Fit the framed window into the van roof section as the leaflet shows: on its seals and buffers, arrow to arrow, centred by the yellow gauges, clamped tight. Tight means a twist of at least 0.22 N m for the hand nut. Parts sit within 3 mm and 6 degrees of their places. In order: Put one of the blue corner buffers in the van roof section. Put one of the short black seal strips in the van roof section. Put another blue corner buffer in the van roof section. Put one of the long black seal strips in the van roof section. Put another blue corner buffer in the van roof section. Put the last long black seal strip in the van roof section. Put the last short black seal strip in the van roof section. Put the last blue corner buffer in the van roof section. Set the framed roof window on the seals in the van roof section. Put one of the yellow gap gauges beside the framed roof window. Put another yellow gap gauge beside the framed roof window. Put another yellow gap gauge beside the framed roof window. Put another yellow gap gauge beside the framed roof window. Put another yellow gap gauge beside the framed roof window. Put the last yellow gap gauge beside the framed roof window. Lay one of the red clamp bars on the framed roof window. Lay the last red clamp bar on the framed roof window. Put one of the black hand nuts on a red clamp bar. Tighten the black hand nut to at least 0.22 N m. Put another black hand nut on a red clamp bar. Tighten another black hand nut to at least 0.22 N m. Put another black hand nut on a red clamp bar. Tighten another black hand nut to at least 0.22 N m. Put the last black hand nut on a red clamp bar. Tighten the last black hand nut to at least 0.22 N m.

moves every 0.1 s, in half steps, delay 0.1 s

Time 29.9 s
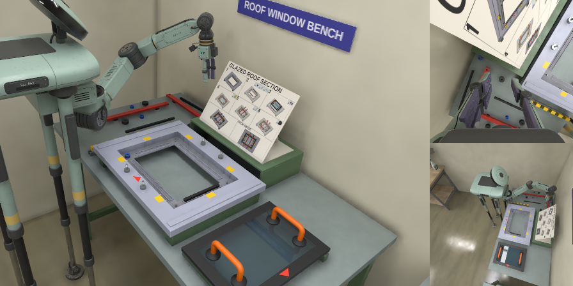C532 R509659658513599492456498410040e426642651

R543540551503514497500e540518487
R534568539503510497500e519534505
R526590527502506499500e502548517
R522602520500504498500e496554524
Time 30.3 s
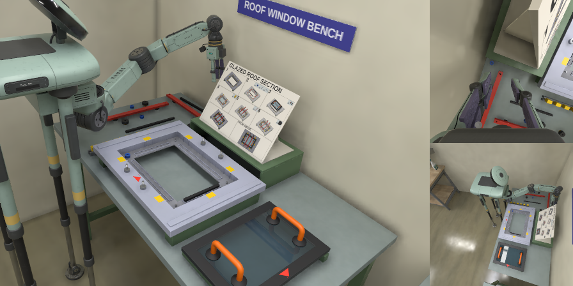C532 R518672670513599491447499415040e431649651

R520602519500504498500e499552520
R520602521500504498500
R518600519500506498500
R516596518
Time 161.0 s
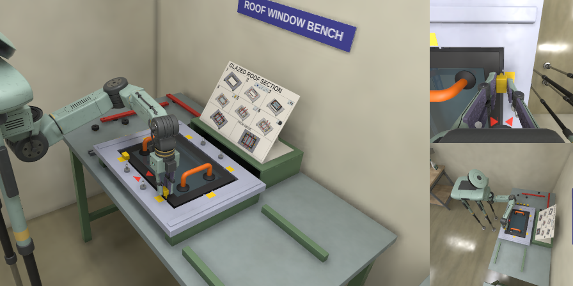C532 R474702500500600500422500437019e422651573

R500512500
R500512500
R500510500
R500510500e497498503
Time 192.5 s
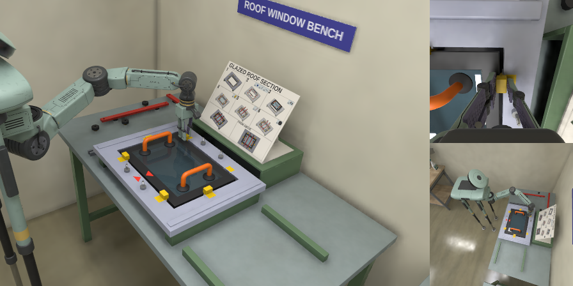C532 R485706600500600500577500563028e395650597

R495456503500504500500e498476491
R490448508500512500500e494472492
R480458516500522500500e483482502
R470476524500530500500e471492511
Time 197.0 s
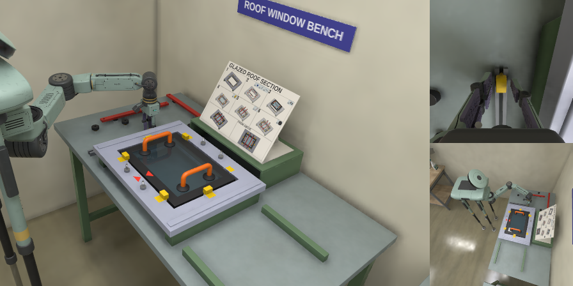C532 R442723633500600501564501423034e354666611

hold
hold
hold
hold
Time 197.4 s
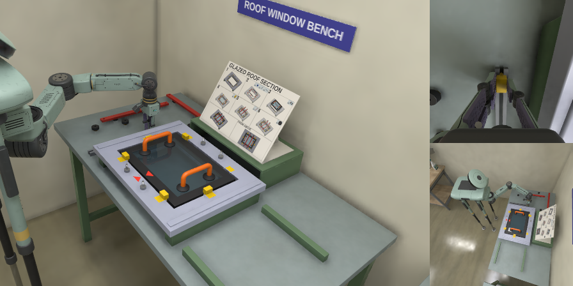C532 R442723633500600500564500423020e354667611

hold
hold
hold
R500486500e500486498
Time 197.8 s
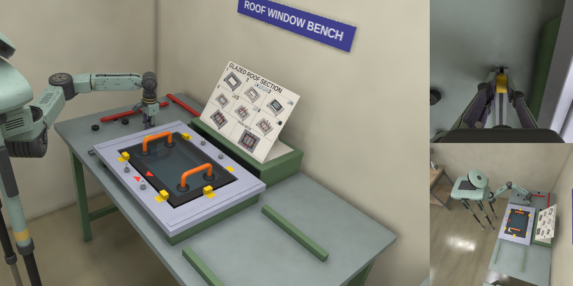C532 R442723633500600500564500423019e354667611

R500472500e505476497
R500460500
R500456500
R500464500
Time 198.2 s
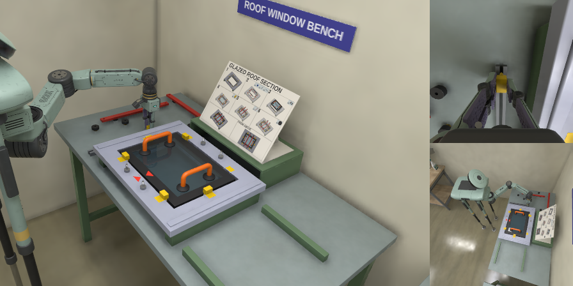C532 R442716633500600500564500423019e355662610

R500474500
R500488500
hold
hold
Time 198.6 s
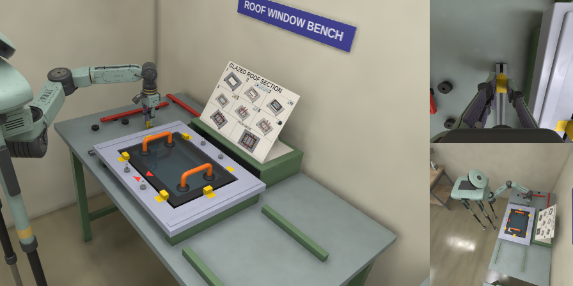C532 R442712633500600500564500423019e355660610

B501500500
B507502500
B518506501
B531511501
B542515501
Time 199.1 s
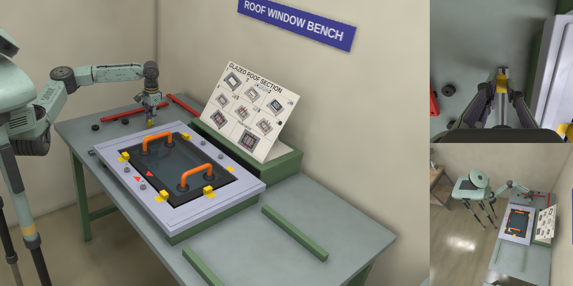C532 R446712643500600501564500423019e358660617

B550518501
B556519502
B557520502
B556520502
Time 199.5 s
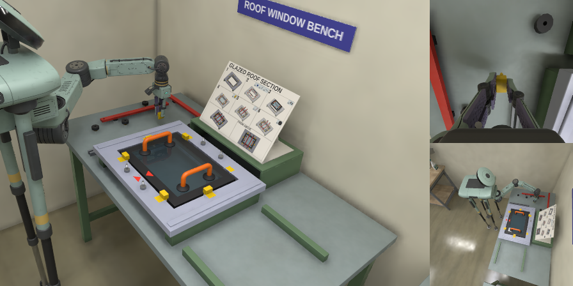C532 R455713664500600500564500423019e368661640

B553519502
B547516501
B538513501
B527509501
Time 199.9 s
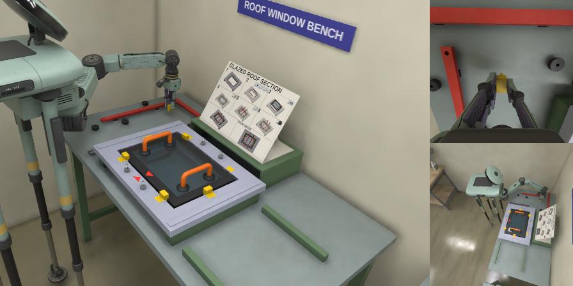C532 R463713685500600500564500423019e377661660

B515505501
hold
hold
hold
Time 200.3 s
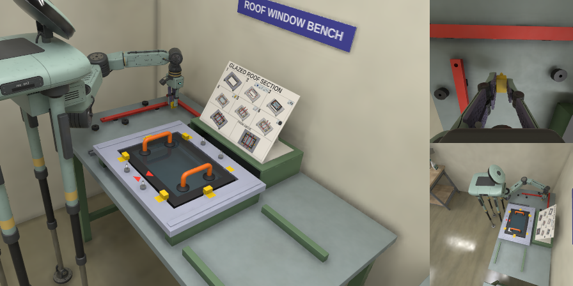C532 R464712688500600500564500424019e378661664

hold
hold
hold
R505492489500504500500
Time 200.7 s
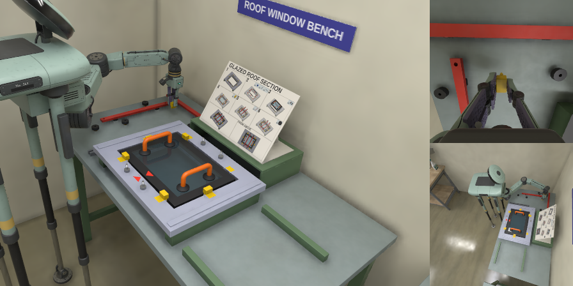C532 R464712689500600500565500424019e378661664

R512484474500508500500
R521472454500514500500
R528464435500520500500
R533456424500524500500e529470492
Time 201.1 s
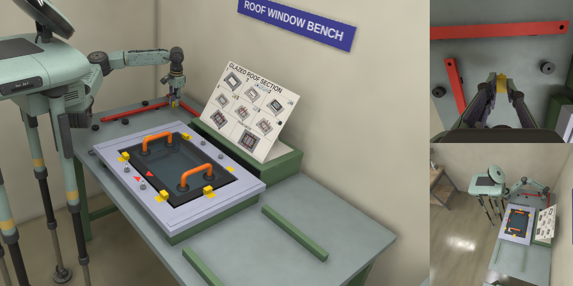C532 R470706677500600501554500416019e380658663

R537452416500526502500
R540448411500528500500
R540450409498530500500
R540450411498530500500e547472484
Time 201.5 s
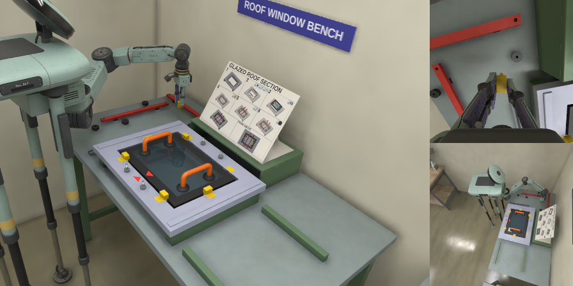C532 R477696660500600501538501407019e388653661

R539452413500528500500e550468481
R540452411500528500500e554474480
R540454411498528500500e557476479
R540456409498528500500e557476475
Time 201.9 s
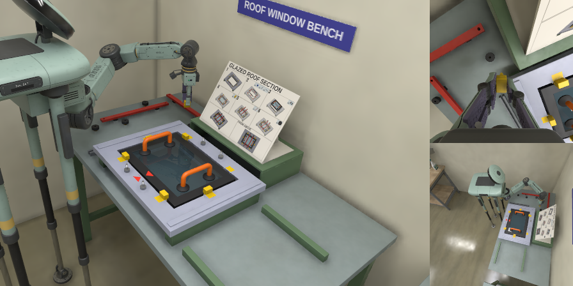C532 R486685641500600500517500401019e400646657

R540462411500528500500e560480471
R541478407500530500500e563488470
R544492404500530500500e565494468
R544502402500530500500e568500467
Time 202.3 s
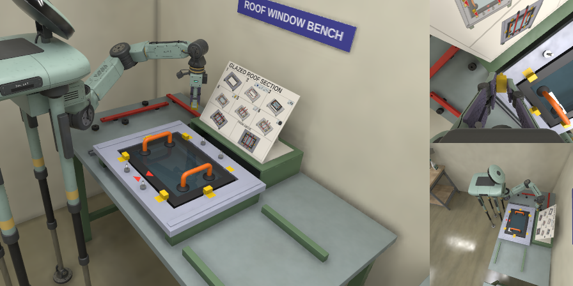C532 R495680620500600501494501400019e414643650

R544506402498532500500e569502463
R545510400498532500500e567504459
R544510404500530500500e566506454
R545510400500532500500e568508448
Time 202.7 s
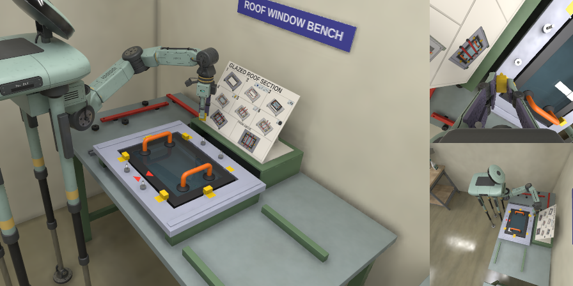C532 R507682596499600501468500405019e429643641

R544510402500532498500e565506444
R542512403499530498500e561506441
R542512403499530498500e558508438
R545512400500532498500e560510428
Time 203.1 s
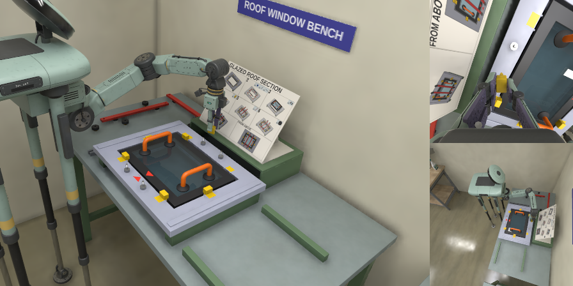C532 R516684574500600500446500416019e444645628

R544514402500532500500e558510421
R544516404498530500500e552512420
R543520407499528498500e546516420
R536530418500526498500e538520429
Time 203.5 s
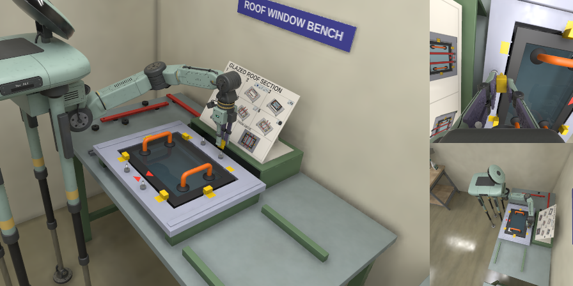C532 R525688555499600500430499428019e456648609

R530538435500522498500e528522445
R520544458499514498500e517522471
R509546481499506498500
R503538495
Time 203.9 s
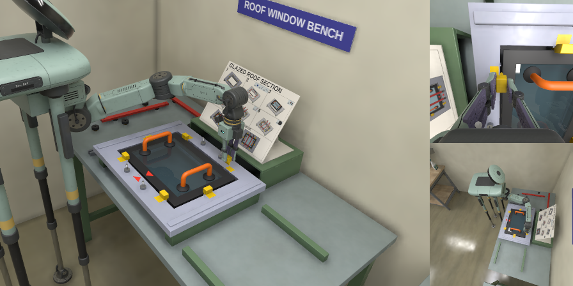C532 R529698545500600500422500437019e461653601

R502526500500500500500
R500510500
hold
R500500500
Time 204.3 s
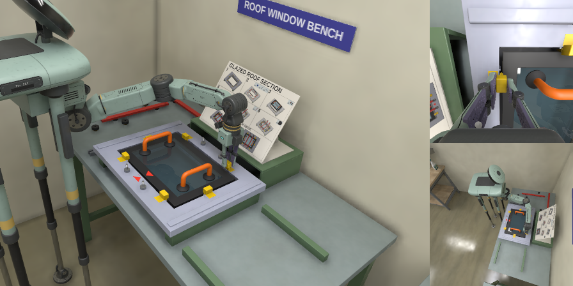C532 R529700545500600500422500437019e461655602

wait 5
R502504500
R502506500
R502510500
R500510500
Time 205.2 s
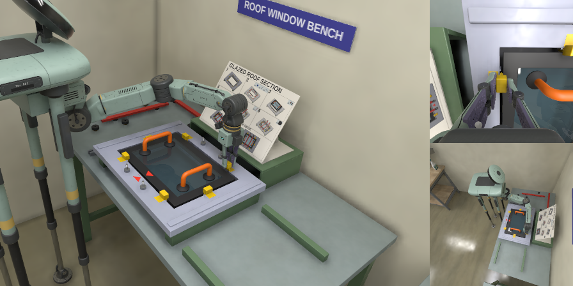C532 R530701545500600500422500437019e461655602

R500512500
R500512502
R500512502
R500510500
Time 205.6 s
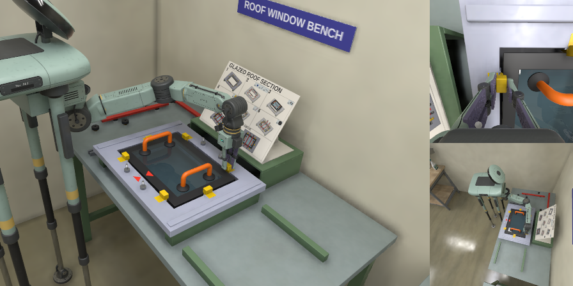C532 R530704545500600500422500437019e461657603

R500510498
R500512498
R500512500
hold
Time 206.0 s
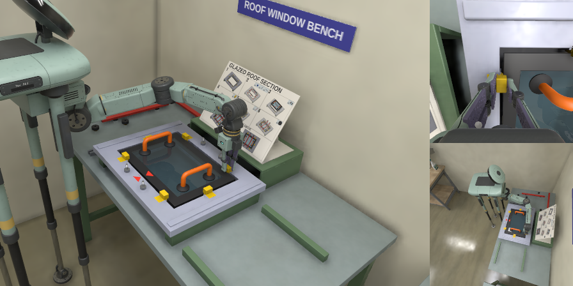C532 R530706545500600500422500437019e461658603

hold
R500506500500500502512
R500502500
R498492500
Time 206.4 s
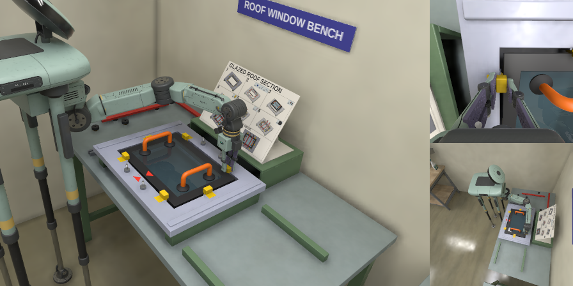C532 R530706545500600500422500437021e461658603

R498474501e494480499
R492452508
R485440521
R467448545
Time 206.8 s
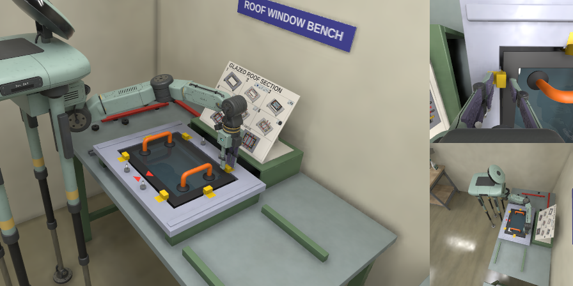C532 R528699546500600500422500437031e460653604

R451460568500500500514e461476575
R441476583e449480591
R440486586e446488588
R442488589e443496585
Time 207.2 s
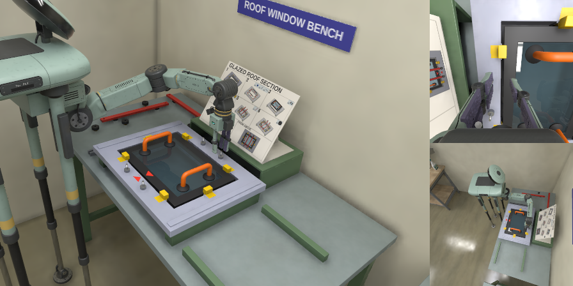C532 R518691561501600500422501437041e449649622

R441490591e440498580
R443492591e437500573
R447492592e434502569
R451492595e431504564
